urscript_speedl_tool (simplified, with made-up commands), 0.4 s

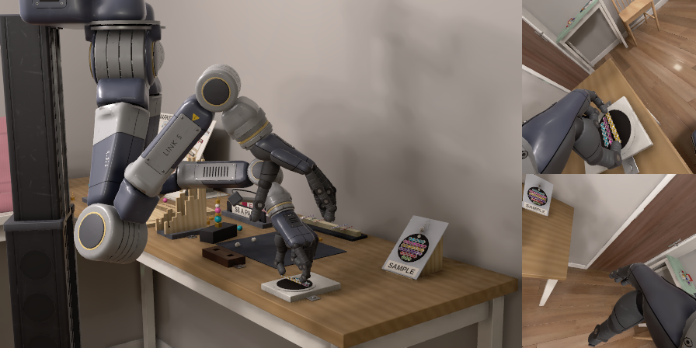R 44 276 1154, 0 100 0, 99 0 11, 96, tips 15 -12 123, 21 106 124, 4 106 125, -13 107 122, -28 104 102. L 59 496 1490, 0 100 0, -58 0 82, 36, tips 16 -12 114, 15 -82 115, 6 -45 63, -10 -42 56, -22 -41 51. Base. Camera 528, 0 18 98, 100 2 0

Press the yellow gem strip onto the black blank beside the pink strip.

right: speedl(in_tool([0.000, 0.000, 0.000, 0.00, 0.00, 0.00]), a=5)
right: rq_move(0)
right: set_thumb([0.000, 0.000, 0.000])
right: set_index([0.000, 0.000, 0.000])
right: set_middle([0.000, 0.000, 0.000])
right: set_ring([0.000, 0.000, 0.000])
right: set_little([0.000, 0.000, 0.000])
left: speedl(in_tool([-0.006, -0.002, 0.006, -0.01, 0.00, 0.07]), a=5)
left: rq_move(199)
left: set_thumb([0.000, 0.000, 0.000])
left: set_index([0.000, 0.000, 0.000])
left: set_middle([0.000, 0.000, 0.000])
left: set_ring([0.000, 0.000, 0.000])
left: set_little([0.000, 0.000, 0.000])
set_base([0.000, 0.000, 0.000])
